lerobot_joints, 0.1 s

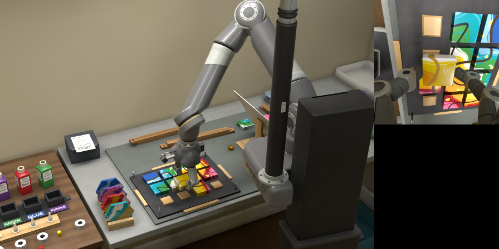R joints -8 51 57 133 -101 54 106, 291 336 92, 15 3 -99, 97 19 16, 51, tips 0 -35 175, 30 124 157, 0 40 179, -30 125 157. Torso joints 837. Base. Camera -1338 772 1363, 82 -23 -52, -27 -96 -1
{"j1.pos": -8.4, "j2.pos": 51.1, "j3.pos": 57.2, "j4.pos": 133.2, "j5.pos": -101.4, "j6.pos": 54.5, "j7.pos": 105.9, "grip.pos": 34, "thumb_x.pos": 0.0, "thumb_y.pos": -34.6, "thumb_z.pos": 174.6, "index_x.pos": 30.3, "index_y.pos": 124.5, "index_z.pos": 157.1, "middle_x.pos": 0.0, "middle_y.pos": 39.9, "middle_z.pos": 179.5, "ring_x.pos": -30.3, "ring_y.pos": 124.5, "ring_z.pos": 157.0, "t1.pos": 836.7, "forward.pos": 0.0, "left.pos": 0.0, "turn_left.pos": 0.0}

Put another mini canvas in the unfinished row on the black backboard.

{"j1.pos": -10.1, "j2.pos": 52.3, "j3.pos": 56.4, "j4.pos": 133.1, "j5.pos": -102.8, "j6.pos": 54.5, "j7.pos": 108.1, "grip.pos": 24, "thumb_x.pos": 0.0, "thumb_y.pos": -27.8, "thumb_z.pos": 173.0, "index_x.pos": 30.3, "index_y.pos": 124.5, "index_z.pos": 157.1, "middle_x.pos": 0.0, "middle_y.pos": 31.4, "middle_z.pos": 178.5, "ring_x.pos": -30.3, "ring_y.pos": 124.5, "ring_z.pos": 157.1, "t1.pos": 836.8, "forward.pos": -0.1, "left.pos": 0.0, "turn_left.pos": 0.0}
